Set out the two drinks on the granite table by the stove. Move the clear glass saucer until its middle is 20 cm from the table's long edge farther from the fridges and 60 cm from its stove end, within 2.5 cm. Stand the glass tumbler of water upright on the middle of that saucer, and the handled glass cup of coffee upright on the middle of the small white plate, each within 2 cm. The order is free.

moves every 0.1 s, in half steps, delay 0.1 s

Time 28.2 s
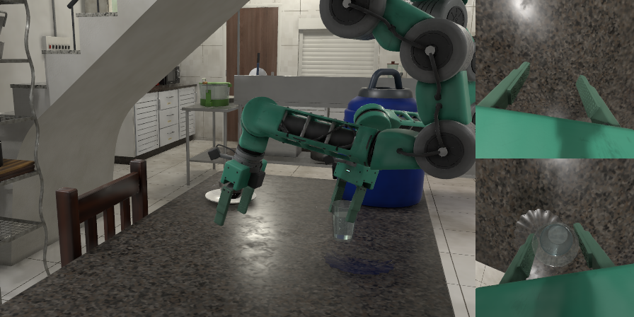C512 R570596531472595488460500592067e665538593 L498588515474595517554500584088e594533453

R530524443498490499500
R516524459
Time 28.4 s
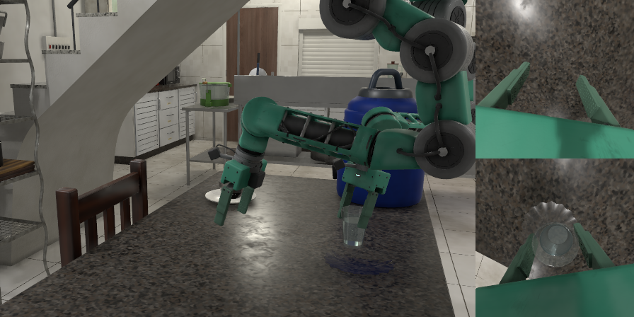C512 R573598526472595487457500590067e663538596 L498588515474595517554500584088e594533453

R506518475
R504508489
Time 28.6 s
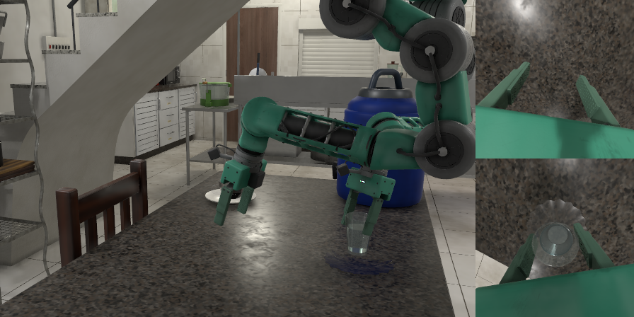C512 R574600522472595486456500590067e659539597 L498588515474595517554500584088e594533453

R501502496
hold
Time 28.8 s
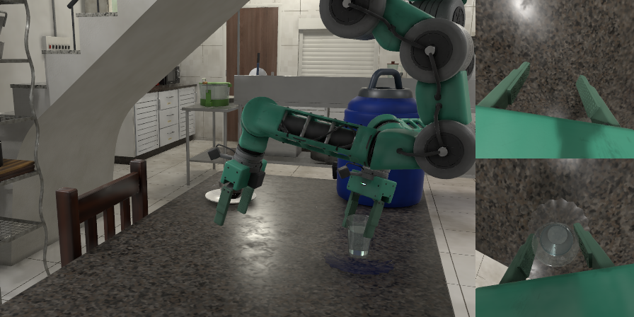C512 R574601521472595486456500590067e659540597 L498588515474595517554500584088e594533453

hold
hold
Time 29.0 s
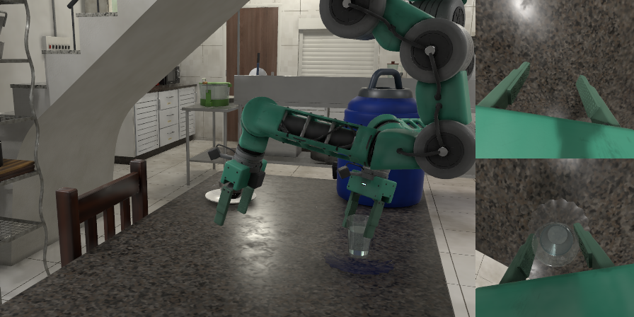C512 R574601521472595486456500590067e659540597 L498588515474595517554500584088e594533453

R500506500
R500512500
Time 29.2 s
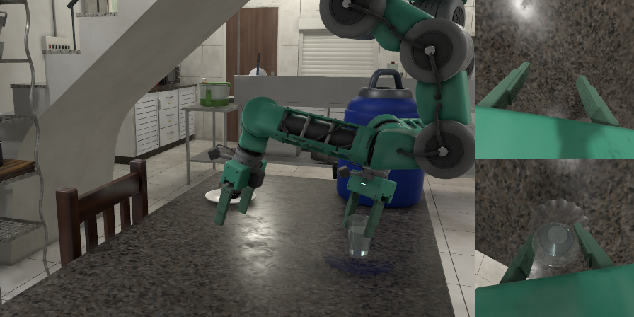C512 R574601521472595486456500590067e659540597 L498588515474595517554500584088e594533453

R499522502
R499526502
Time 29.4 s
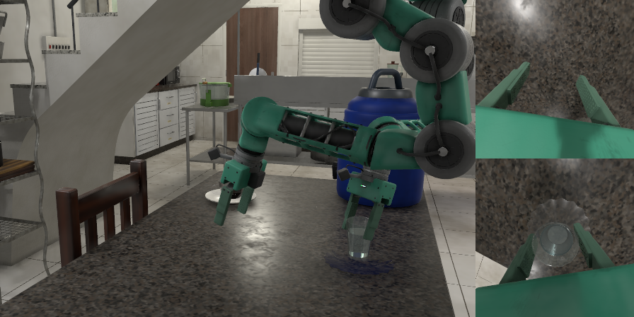C512 R574603521472595486456500590067e659540597 L498588515474595517554500584088e594533453

R502526501
R500518500
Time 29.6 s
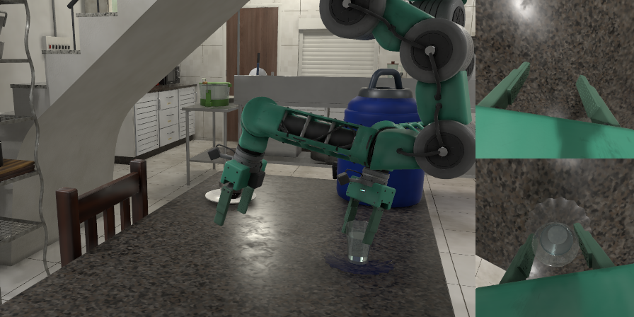C512 R574606522472595486456500590067e659540597 L498588515474595517554500584088e594533453

hold
hold
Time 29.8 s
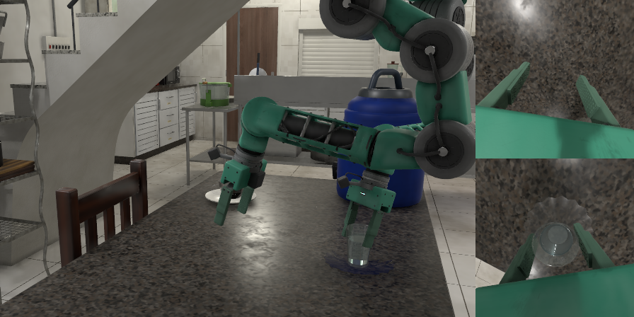C512 R574607522472595486456500590067e659540597 L498588515474595517554500584088e594533453

R500500500
hold
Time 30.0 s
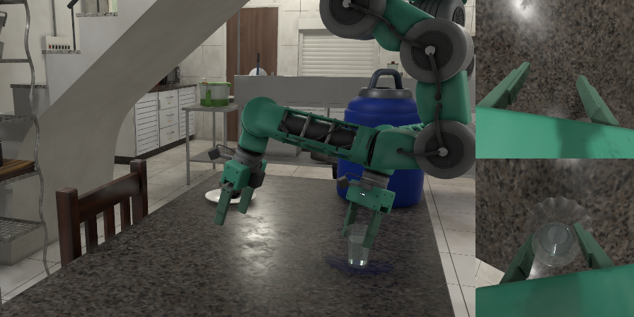C512 R574607522472595486456501590067e659540597 L498588515474595517554500584088e594533453

hold
R500502500500500500519
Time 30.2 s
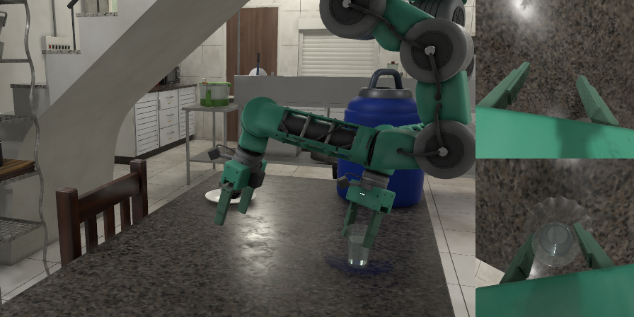C512 R574607522472595486456501590067e659540597 L498588515474595517554500584088e594533453

hold
hold
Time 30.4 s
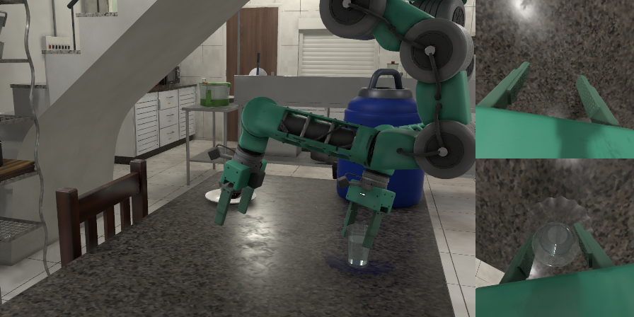C512 R574607522472595486456501590067e659540597 L498588515474595517554500584088e594533453

hold
hold
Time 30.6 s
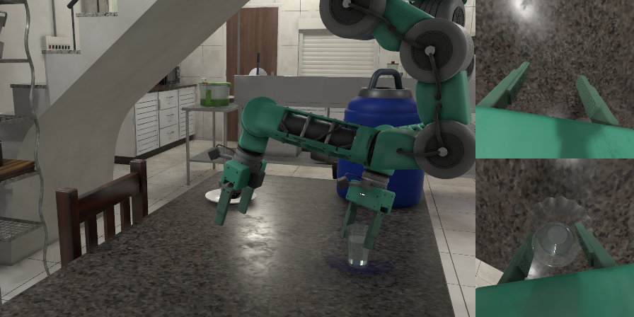C512 R574608522472595486456501590074e659540597 L498588515474595517554500584088e594533453

hold
hold
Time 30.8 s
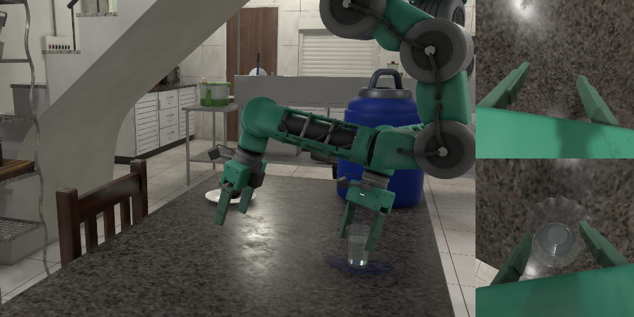C512 R574608522472595486456501590086e659540597 L498588515474595517554500584088e594533453

hold
R502492501
R505480504
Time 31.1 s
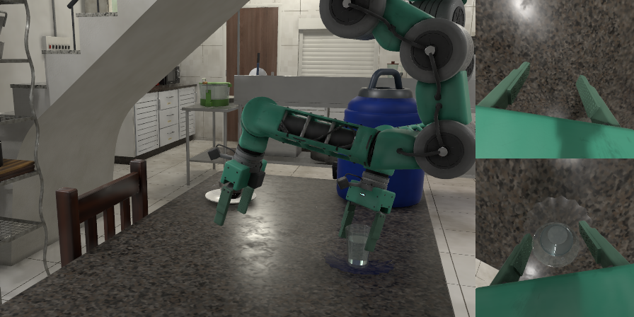C512 R574607522472595486456501590086e659540597 L498588515474595517554500584088e594533453

R513462506
R520448511
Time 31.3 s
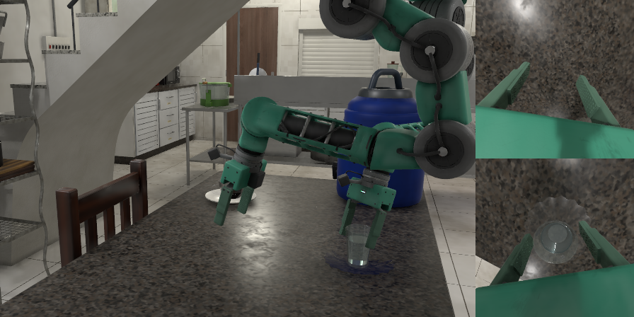C512 R574605522472595486456501590086e659540597 L498588515474595517554500584088e594533453

R529432514
R540418520e516474539
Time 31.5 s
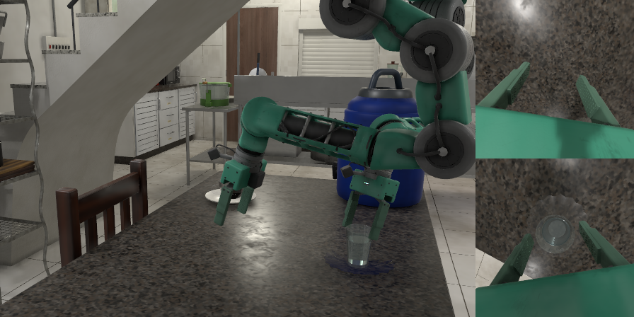C512 R577599523472595486456501590086e660538599 L498588515474595517554500584088e594533453

R549406525e515468549
R552404528e512462553
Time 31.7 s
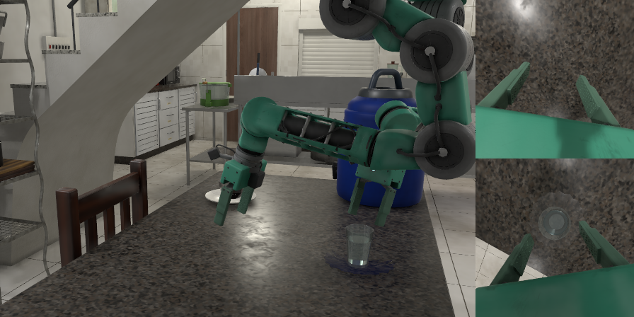C512 R582588526472595486456501590086e663534605 L498588515474595517554500584088e594534453

R545418524
R533442515
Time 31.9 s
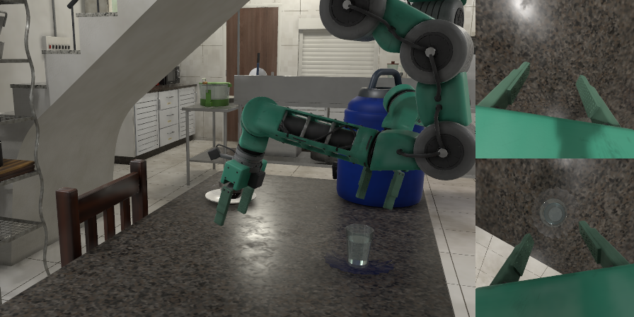C512 R586581528472595486456501590086e664532608 L498588515474595517554500584088e594534453

R518468508
R508486503
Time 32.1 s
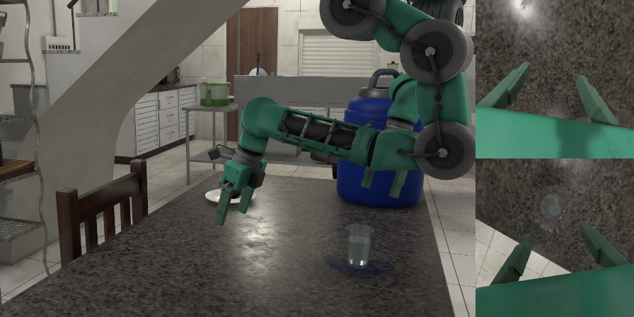C512 R589575529472595486456501590086e664528613 L498588515474595517554500584088e594534453

hold
hold
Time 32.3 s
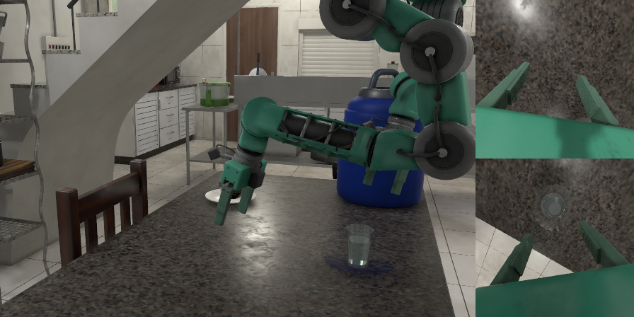C512 R590575529472595486456501590086e664528613 L498588515474595517554500584088e594534453

hold
hold
